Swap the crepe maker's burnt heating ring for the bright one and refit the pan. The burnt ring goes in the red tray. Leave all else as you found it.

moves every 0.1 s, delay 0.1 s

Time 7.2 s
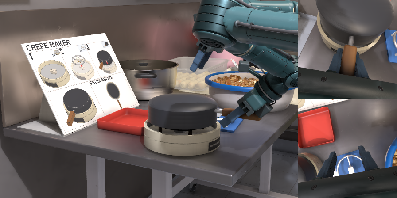C512 R535557604459588522547500588051e632512606 L546577528436568535547500588024e530509464

L500479500
L500488500
R500499500
hold
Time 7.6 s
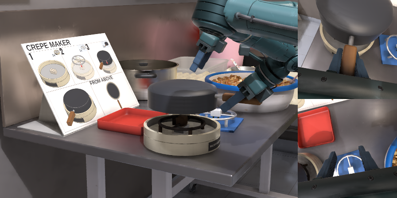C512 R535557605459588522547500588051e632512606 L546568528436568535548500588024e529503462

hold
R498501489 L494495494
R496502477 L486491486501500503500
R493504463e485495499 L475487475
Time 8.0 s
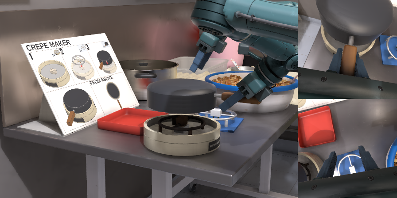C512 R535557602459588522547500588051e631512606 L544567527435568535548500588024e529503461

R491505453e478493498 L469486468
R489505447 L465488463
R489506445 L463491461501499502500e487488446
R489506445 L462495460e491491444
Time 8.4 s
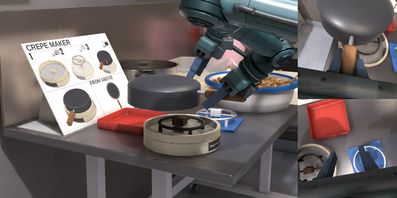C512 R531559582459588523547499588051e622510605 L531563513435567536548500588024e522498443

R490506444 L462496461e494496441
R490506444 L463498462e498499442
R490506445499500500500 L466498465501498502500e502500449
R489507447 L474498472
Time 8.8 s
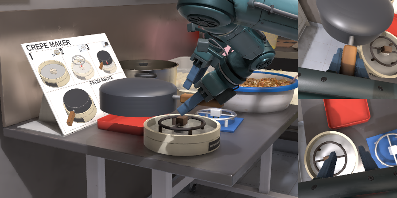C512 R526562558459588523547499588051e604508600 L515562496435567536548500588024e519496418

R490509452 L483498481
R494513468 L491498490
R498516485
R500512496 L500498501
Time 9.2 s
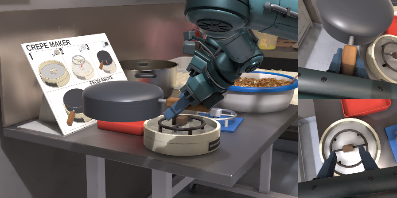C512 R523566541459588522547500588051e588509591 L508562489435567535546499589024e521497405

hold
L500498500501501502500
hold
hold
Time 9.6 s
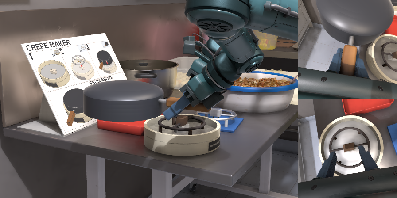C512 R523569540459588522547500588051e587510590 L508562489435567535547500588024e521497405

hold
R500500500
hold
L499498501
hold
L500498500
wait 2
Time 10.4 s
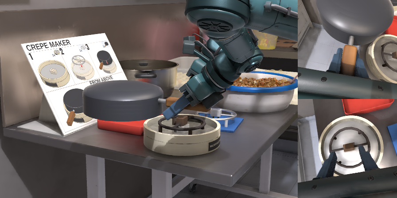C512 R523569540459588522547500588051e587510590 L508562490435567535547500588024e521497405

R498506502
R495513504
R493518505
R493520505
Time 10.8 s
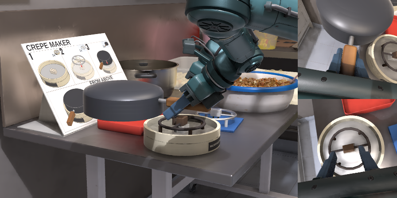C512 R522571541459588522547500588051e587512590 L508562490435567535547500588024e521497405

R495518504
R498516502
R500513501
R500512500
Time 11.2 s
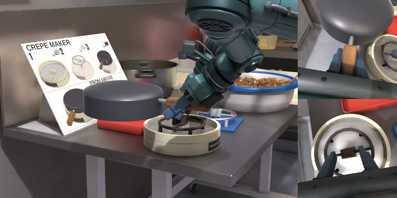C512 R520579543459588522547500588051e586516590 L508562490435567535547500588024e521497405

R500507500
R500502500
hold
hold
R500501500500500500460
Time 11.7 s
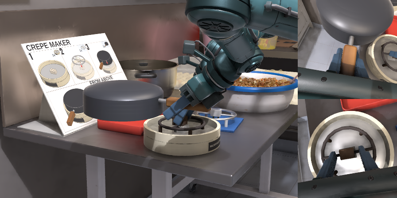C512 R520582543459588522547500588051e586517590 L508562489435567535547500588024e521497405

R500501500500499500460
R500501500500499500460
R500501500500500500460
hold
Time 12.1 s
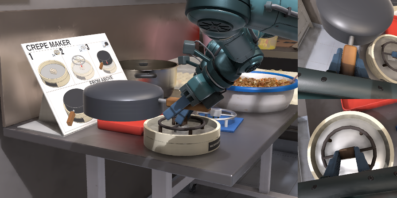C512 R520582543458588522546500589032e586517590 L508562490435567535547500588024e521497405

hold
R500496500
R500489500
R499478501
R498469503
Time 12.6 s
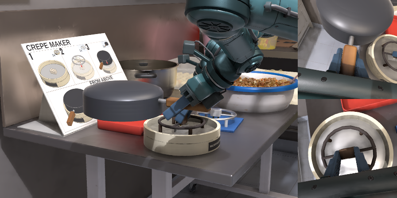C512 R519580543459588522547499589031e586516590 L508562490435567535547500588024e521497405

R493473510500504500500
R484486522500510500500
R476497532500514500500
R471502538500516501500
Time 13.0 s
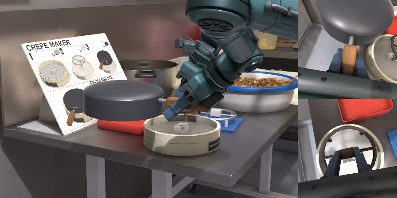C512 R516571548460588525553500585031e587512590 L508562489435567535547500588024e521497405

R470503540500517501500
R470503541500518501500 L500498500
R471503539500517500500
R473504537500516500500
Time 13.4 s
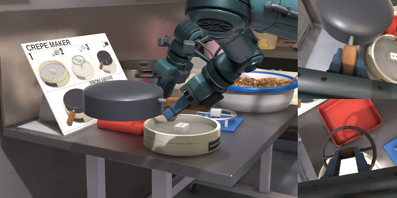C512 R503572564468588534572500569031e583514587 L508562490435567535547500588024e521497405

R477503530500513501500
R483501522501509501500
R490500513501505501500
hold
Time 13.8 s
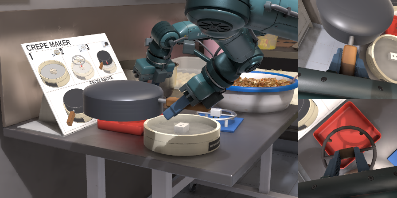C512 R494573578475588539584500554031e577515582 L508562490435567535547500588024e521497405

R499500501
hold
hold
R495503508
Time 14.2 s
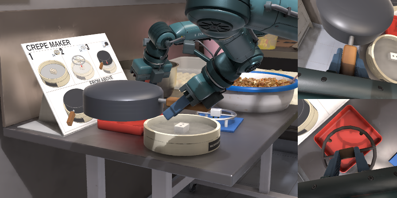C512 R492574579475588540585500553031e577516581 L508562490435567535547500588024e521497405

R489508516
R484517522
R482523523
R488528516
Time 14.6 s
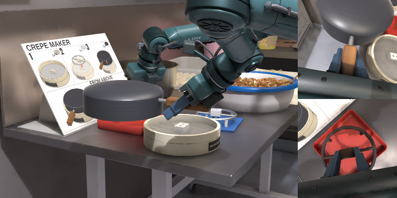C512 R487579586476588540585500553031e574518579 L508562490435567535547500588024e521497405

R496529506
R500523501
R500514500
R500506500
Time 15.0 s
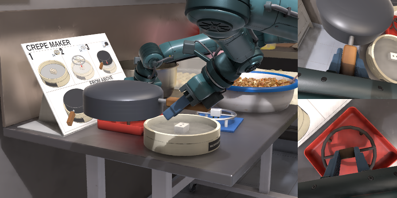C512 R485590589475588540585500553031e572525575 L508562490435567535547500588024e521497405

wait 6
R500499499
hold
hold
hold
R500499500500500500520
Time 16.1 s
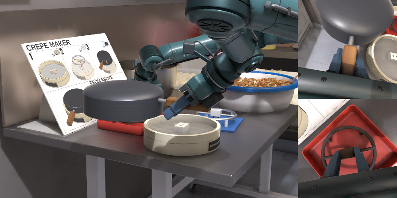C512 R485591589475588540585500553031e572526575 L508562490435567535547500588024e521497405

hold
hold
hold
hold
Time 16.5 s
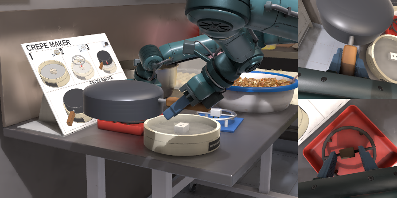C512 R485590589475588540585500553051e572525574 L508562490435567535547500588024e521497405

hold
R501495500
R501487500
R502475500
R505465500
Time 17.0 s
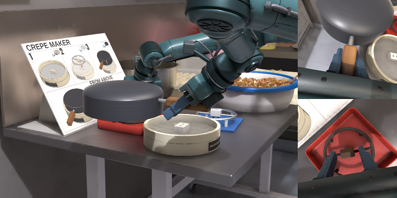C512 R485587589475588540585500553051e572524575 L508562490435567535547500588024e521497405

R512466501500504500500
R522481501500510500500
R530494501500515500500
R537499501499517500500
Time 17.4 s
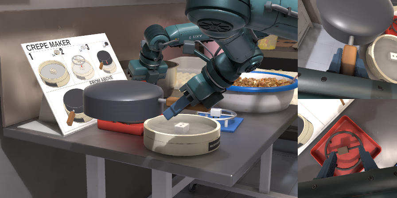C512 R492576589479588542589500545051e576518580 L508562489435567535547500588024e521497405

R541500501499518499500
R543501501500518499500
R543502501500518500500
R543502501500518500500
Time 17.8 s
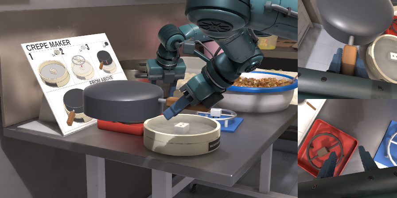C512 R509576589490588546598500520051e583516588 L508562490435567535547500588024e521497405

R543501501500519499500e518497513
R543501500500519499500e518497512
R542502500499518499500
R542502500499518500500
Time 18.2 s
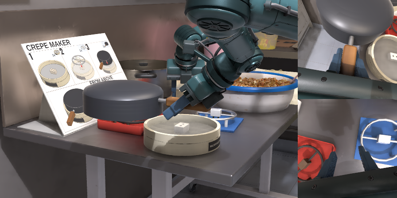C512 R527576590503588547600500494051e592515594 L508562489435567535547500588024e521496405

R542501500500518500500
R540501499500517499500
R533501500500514499500
R524501500500511499500
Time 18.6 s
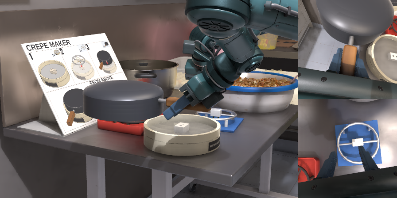C512 R544577589514588545595501469051e601516599 L508562490435567535547500588024e521496405

R514501500500506500500
R506500499
R502500500499501500500
hold
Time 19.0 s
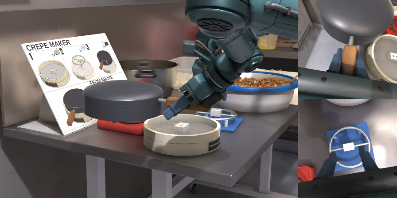C512 R549577589517588544593501462051e605517601 L508562490435567535547500588024e521496405

hold
R503509504
R505518508
R505522509500501500500
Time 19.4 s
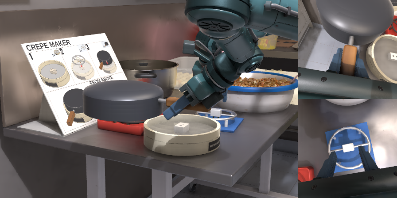C512 R550579590518588543592500461051e606517601 L508562489435567535547500588024e521496405

R504520507
R502518504
R501516502
R500510500
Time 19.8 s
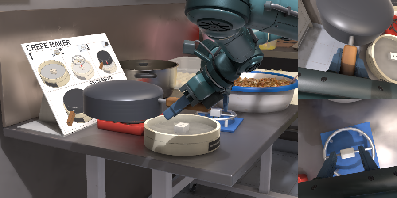C512 R552588593518588543592500461051e607520601 L508562490435567535547500588024e521496405

hold
hold
R500500500500500500460
R500500500500500500460
R500500500500500500460
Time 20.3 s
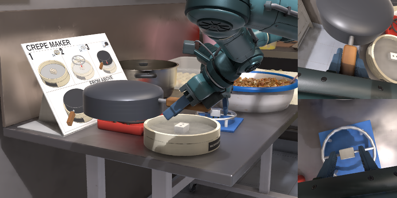C512 R552589593518588543592500461047e607522601 L508562490435567535547500588024e521496405

R501499500500500500461
hold
hold
R500498500
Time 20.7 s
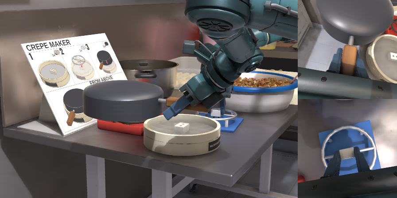C512 R552590593518588543592500461031e607522601 L508562490435567535547500588024e521496405

R500490500
R500479499
R500466499
R499458497
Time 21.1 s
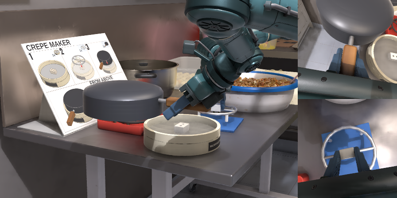C512 R552584593518589543592500461031e607520602 L508562490435567535547500588024e521496405

R495462491500496500500e496482498
R491472486501491500500
R489484484501486499500
R490493485500483499500
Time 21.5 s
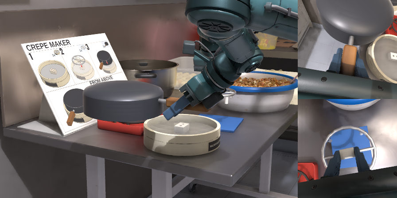C512 R549569589514588545595501469031e607513601 L508562489435567535547500588024e521497405

R489498483500481500500
R487499481500481501500
R486500479500481500500
R485500478500481500500
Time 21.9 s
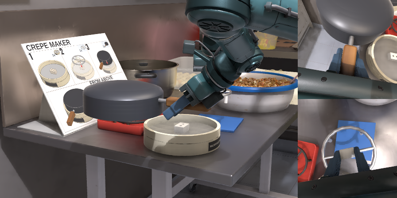C512 R544569581502588547600500496031e603512600 L508562490435567535547500588024e521497405

R486500478500481500500
R486499478500481500500
R486499478500481500500
R486499478500482500500
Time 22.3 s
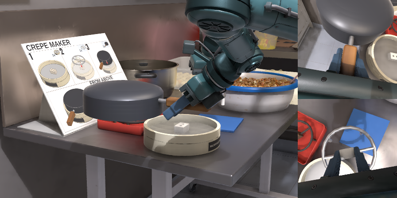C512 R537569572489588546597500524031e599512598 L508562490435567535547500588024e521497405

R486499478500482500500
R486499477500481501500
R486500477500481501500
R486500477500481500500
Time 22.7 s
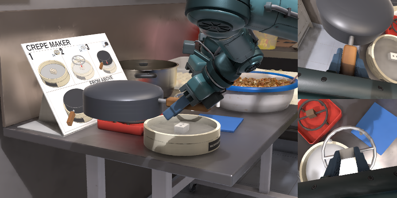C512 R531569562476588541587500550031e595512596 L508562490435567535547500588024e521497405

R486499477500481500500
R487499477500481500500
R487499477500481500500
R488500478500481500500
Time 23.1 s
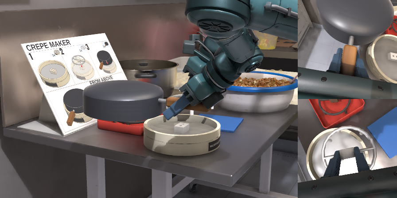C512 R525569553466588533569500572031e591512593 L508562490435567535547500588024e521497405

R490500483500482500500
R493501488500484500500
R494506489500490501500
R494512488500495501500
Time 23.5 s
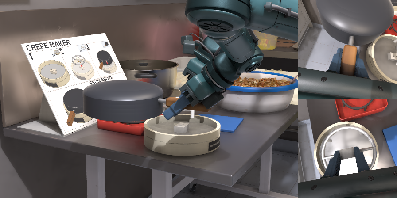C512 R521569546459588523549500587031e589512592 L508562490435567535547500588024e521497405

R496517491500498500500
R498517496e496505498
R500511499
R500503500
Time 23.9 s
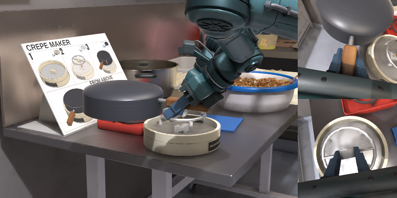C512 R520576543458588522547500589031e587515590 L508562490435567535547500588024e521496405

hold
hold
hold
R500501500
R500504500
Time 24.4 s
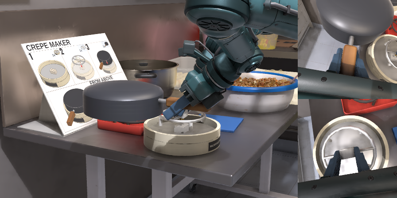C512 R520576543458588522547500589031e586515590 L508562490435567535547500588024e521496405

R500505500
R500505500
R501505500
R501505500
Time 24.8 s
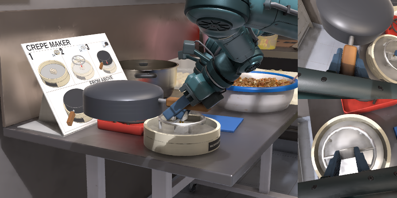C512 R519579543458588522546500589031e586516590 L508562490435567535547500588024e521496405

R500505500
R500505500
R500505500
R500504500
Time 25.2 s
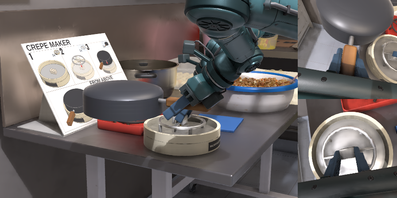C512 R520581543459588522547500589031e586517590 L508562490435567535547500588024e521496405

hold
R501500500
hold
hold
hold
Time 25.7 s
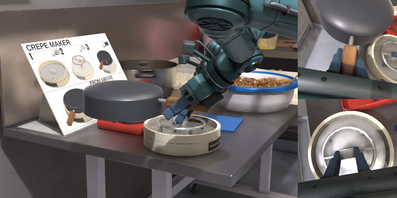C512 R520582543458588522547500588031e586517590 L508562489435567535547500588024e521496405

R500500500500500500520
hold
hold
hold
hold
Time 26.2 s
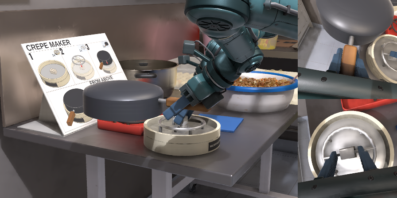C512 R520582543458588522547500588051e586518590 L508562490435567535547500588024e521496405

hold
R500494500 L503498504
R500484499 L509499510
R501470500 L518500518
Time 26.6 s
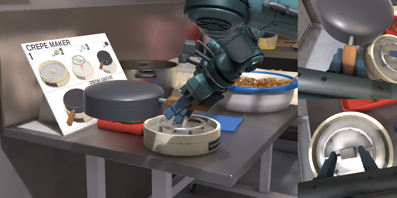C512 R520580543458588522547500588051e586517590 L509562491435567535547500588024e520496406

R501457502 L526501526e497499542
R503455512 L532501533e499500553
R508465530 L534501537e501502556
R511477545 L536502538e504504556
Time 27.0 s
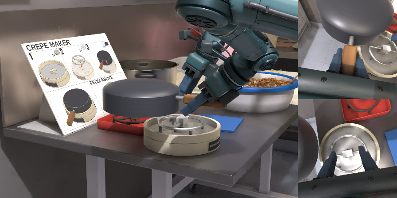C512 R520563546458588522546500589051e589510592 L521563502434567535547500588024e519496422

R513488552 L536502538e509506556
R514494554 L536502537501501502500e512508553
R514496555 L535501536e516507550
R514496555 L532505532e517509544
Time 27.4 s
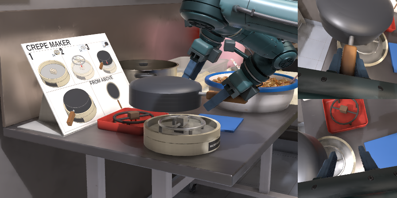C512 R526558568458588521546500589051e606509601 L536565518434567535547500588024e523499446

R514496555501501500500 L525510527e516510536
R513496553 L517517518e512512526
R513496552 L509523509e506516516
R511496545 L503525502e503515509
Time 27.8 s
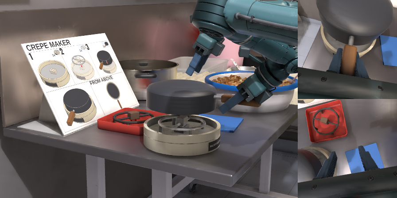C512 R532557592458588522547500588051e623511605 L545571528434567535547500588024e529504462

R508497532 L500522500e502512506
R505499519 L500515500e501509504
R502499509 Le501503502
R501500502
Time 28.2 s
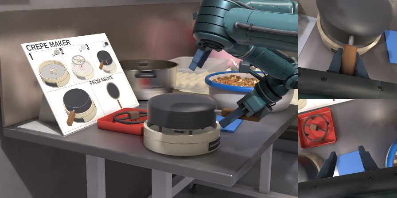C512 R535556604458588522547500588051e631512606 L546579528435567535547500588024e530510465

hold
hold
L500500500
L500502500
L500503500
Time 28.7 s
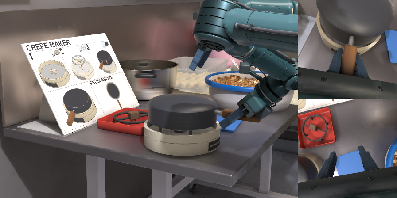C512 R535556604459588522547500588051e631512606 L546580528434567535547500588024e530510465

L500503500
L500504500
L500504500
L500503500
